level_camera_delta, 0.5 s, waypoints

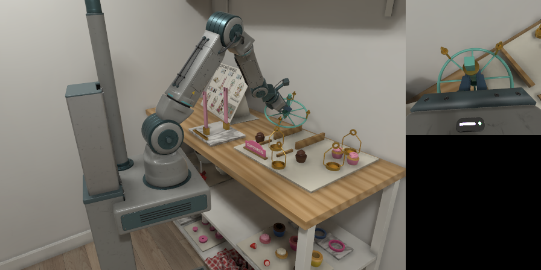R 366 442 1305, 69 57 45, 24 41 -88, 12. Base. Camera 1464, -2 39 92, 100 5 0

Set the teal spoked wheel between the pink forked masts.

R430473515560529515488 B500500500
